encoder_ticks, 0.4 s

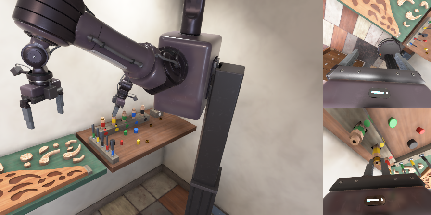R joints 63 57 -92 87 -44 -10 -102, 533 -273 124, 27 20 -94, -58 81 0, 20. L joints 146 55 -143 116 -75 24 140, 427 307 400, 0 0 -100, 0 -100 0, 110. Torso joints 899. Base. Camera -122 764 765, 28 -86 -43, -93 -36 9
2764,2692,1003,3033,1544,1939,884,20,3712,2679,415,3369,1200,2320,3638,110,899,0,0,2048

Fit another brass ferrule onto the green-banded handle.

2764,2692,1003,3033,1544,1939,884,39,3712,2679,415,3369,1200,2320,3638,110,899,0,0,2048
